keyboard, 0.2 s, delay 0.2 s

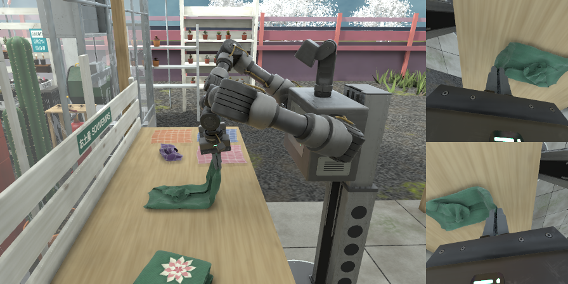R 13 504 1197, 14 98 -17, 99 -14 4, 4. L 21 503 1064, 13 98 18, -99 14 -4, 3. Base. Camera 1486, 0 36 93, 100 0 0

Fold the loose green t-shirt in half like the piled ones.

R> x1 L> x1
